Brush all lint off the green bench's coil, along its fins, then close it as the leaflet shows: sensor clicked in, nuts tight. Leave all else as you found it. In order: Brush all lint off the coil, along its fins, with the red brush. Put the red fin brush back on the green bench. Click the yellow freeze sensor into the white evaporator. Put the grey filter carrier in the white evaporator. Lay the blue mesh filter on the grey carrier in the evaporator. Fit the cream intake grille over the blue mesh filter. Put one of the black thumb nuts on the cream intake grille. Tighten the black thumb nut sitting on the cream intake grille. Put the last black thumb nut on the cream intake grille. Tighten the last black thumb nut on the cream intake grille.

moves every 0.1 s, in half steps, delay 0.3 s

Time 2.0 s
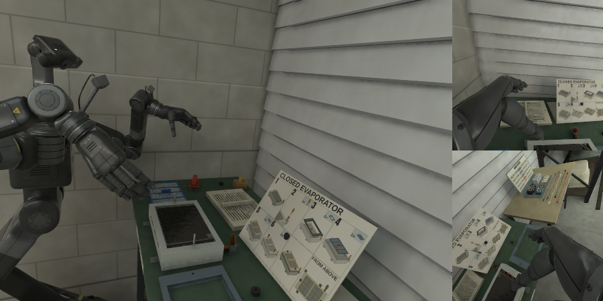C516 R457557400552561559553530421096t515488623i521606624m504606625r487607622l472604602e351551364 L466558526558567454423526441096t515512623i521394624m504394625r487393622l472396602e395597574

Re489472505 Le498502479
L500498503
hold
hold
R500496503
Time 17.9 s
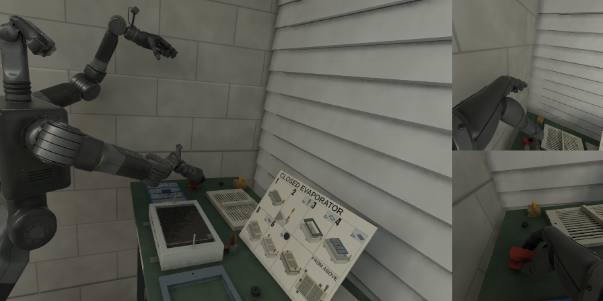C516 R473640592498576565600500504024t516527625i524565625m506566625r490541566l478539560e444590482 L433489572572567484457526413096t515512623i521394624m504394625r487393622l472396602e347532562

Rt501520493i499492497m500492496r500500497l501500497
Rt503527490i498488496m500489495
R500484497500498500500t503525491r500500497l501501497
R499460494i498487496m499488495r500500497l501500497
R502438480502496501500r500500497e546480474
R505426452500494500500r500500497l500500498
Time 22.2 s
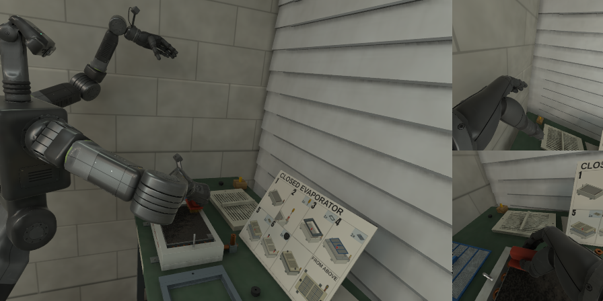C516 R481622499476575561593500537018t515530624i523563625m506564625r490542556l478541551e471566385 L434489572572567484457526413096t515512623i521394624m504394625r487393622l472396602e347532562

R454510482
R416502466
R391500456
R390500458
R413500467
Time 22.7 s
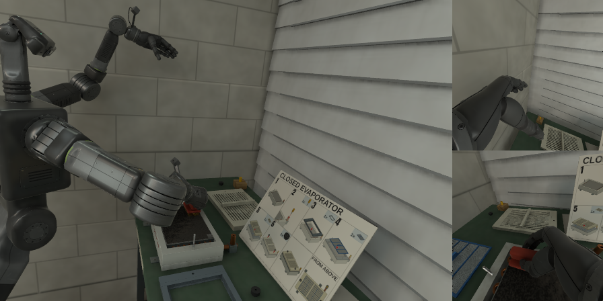C516 R475625497475575561593500538018t515530624i523563625m506564625r490542556l478541551e470566383 L434489572572567484457526413096t515512623i521394624m504394625r487393622l472396602e348532562

R444500479
R473500490
hold
hold
hold
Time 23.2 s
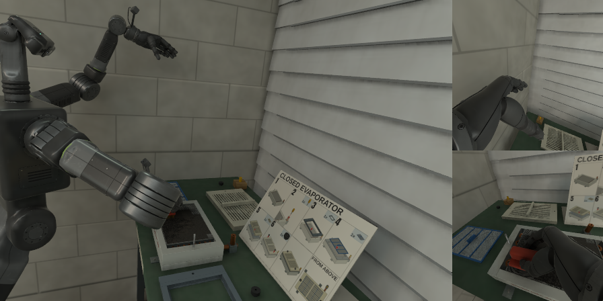C516 R455625489476575561593499537018t515530624i523563625m506564625r490542556l478541551e468565380 L433489572572567484457526413096t515512623i521394624m504394625r487393622l472396602e348532562

R539500518
R583500535
R610500545
R609500544
R584500534
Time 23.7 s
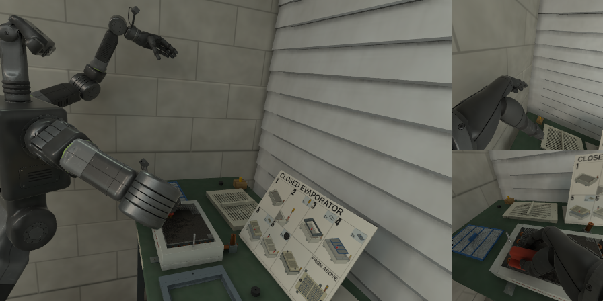C516 R460625491476575561593500538018t515530624i523563625m506563625r490542556l478541551e469566381 L433489572572567484457526413096t515512623i521394624m504394625r487393622l472396602e348532562

R546500518
R480500493
R425500471
R390500458
R388500457
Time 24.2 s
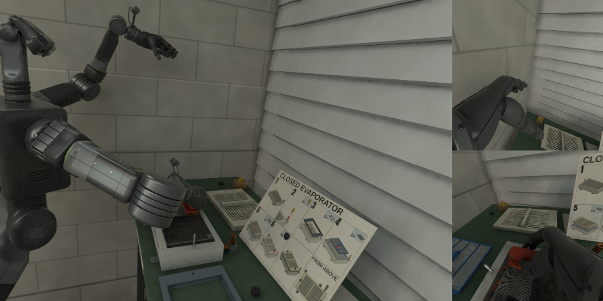C516 R479625498475575561593500538018t516530624i523563625m506563625r490542556l478541551e470567384 L434489572572567484457526413096t515512623i521394624m504394625r487393622l472396602e348532562

R413500467
R451500482
R516500509
R571500531e509496514
R604500543
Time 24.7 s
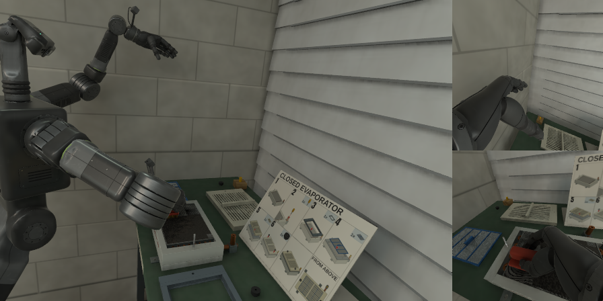C516 R457625489476575561593499537018t516530624i523563625m506563625r490542556l478541551e468566380 L433489572572567484457526413096t515512623i521394624m504394625r487393622l472396602e348532562

R607500543
R580500533
R546498518
R480500493
R425500471
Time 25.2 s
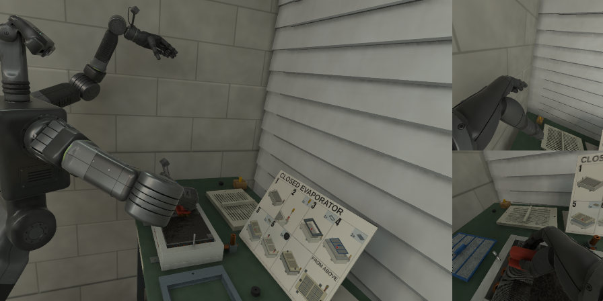C516 R476625497475575561593500538018t516530624i523563625m506563625r490542556l478541551e471566384 L433489572572567484457526413096t515512623i521394624m504394625r487393622l472396602e348532562

R388500457
R388500457
R413500467
R444498479
R471490492
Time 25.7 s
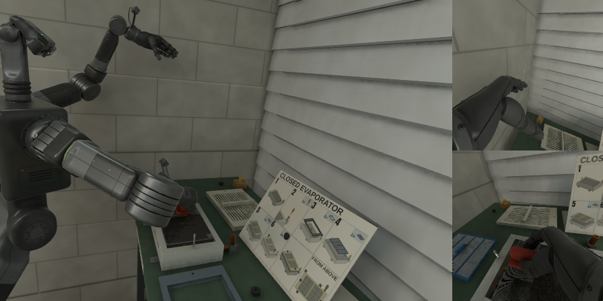C516 R467625494476575561593500537018t516530624i523563625m506563625r490542556l478541551e469566381 L434489572572567484457526413096t515512623i521394624m504394625r487393622l472396602e348532562

R490482493
R509478470
R523482438
R528494419
R527508421
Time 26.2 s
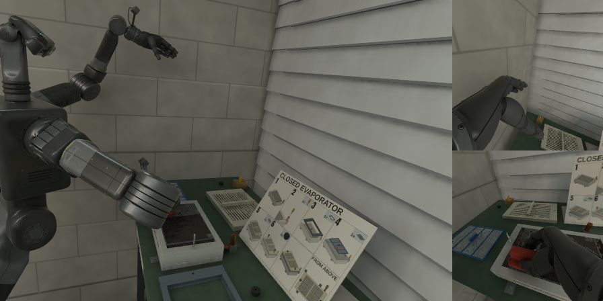C516 R455624488475575561593500537018t516530624i523563625m506563625r490542556l478541551e467562377 L434489572572567484457526413096t515512623i521394624m504394625r487393622l472396602e348532562

R517516448
R513516482
R543510516
R580504536
R604500543
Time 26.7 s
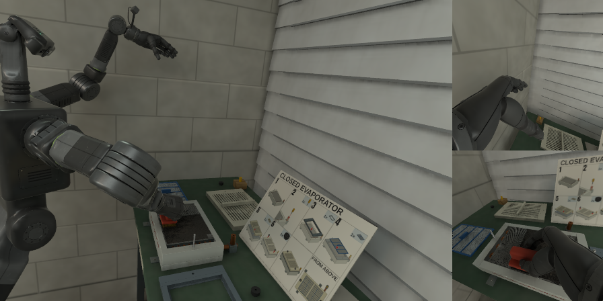C516 R462624472475575561593500538018t516530624i523563625m506563625r490542556l478541551e460548368 L433489572572567484457526413096t515512623i521394624m504394625r487393622l472396602e347532562

R604500543
R581500534
R545500520
R479500495
R424500472t501524491r500501500
